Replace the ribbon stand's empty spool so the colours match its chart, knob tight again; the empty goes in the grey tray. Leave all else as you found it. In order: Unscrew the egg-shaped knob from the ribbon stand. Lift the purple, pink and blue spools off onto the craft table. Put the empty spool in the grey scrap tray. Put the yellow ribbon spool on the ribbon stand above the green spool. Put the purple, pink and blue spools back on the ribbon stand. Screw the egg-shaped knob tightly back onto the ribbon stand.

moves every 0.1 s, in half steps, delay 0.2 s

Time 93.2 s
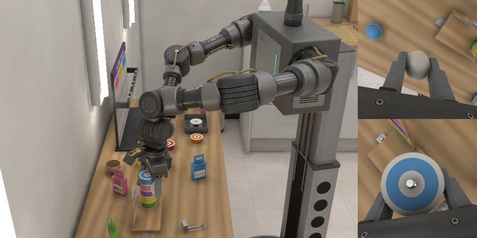C528 R468751581471583452414500551058e495665670 L480717532500600500471500596030e536629520

hold
R501494504
R508468512
R514438523 L499500506
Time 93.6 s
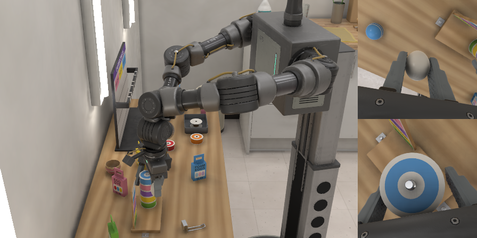C528 R468752581472583452414501551077e495665670 L480718532500600500471500596030e536629520

R516414530e472432539 L493502537
R520406541e470422547 L485504575
R531420559500506500500e472436558 L479506604
R538446583500514500500e476460567 L477508616
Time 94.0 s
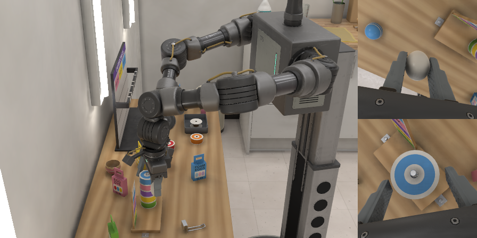C528 R470742585472583452414500551077e491657675 L480718534500600500471500596030e536629521

R544470596500520500500e480474567 L472506619
R545484603500524500500 L475508617
R547492603502526498500 L475508615
R547494601502524498500 L478512610
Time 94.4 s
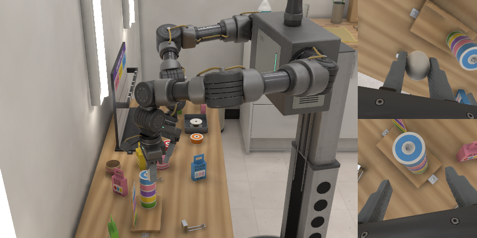C528 R477729599467582454418500558077e486648688 L475719556501600499471501596030e527630532

R543494592502522500500 L479524596502500502500
R533496578500518500500 L485540575e476526556
R519498547500512500500 L491550545e484528538
L496550520
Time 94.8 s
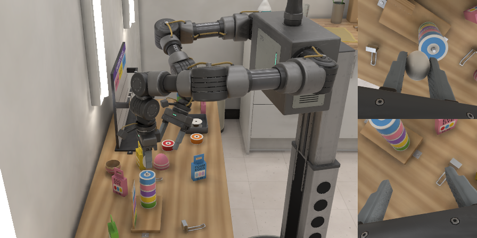C528 R485728617461583459428500569077e484645697 L470721575501600499471501596030e519634547

R502500500 L497532504
L500516498
L500502498
hold
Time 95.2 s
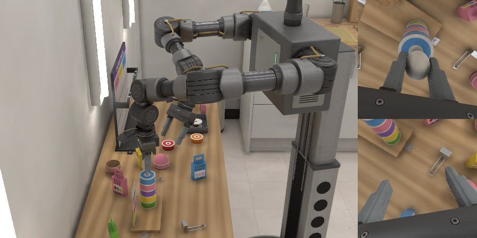C528 R488727625458582462433500574077e484644698 L469731584500600500471500596030e516639553

hold
hold
L500504498
L500510498
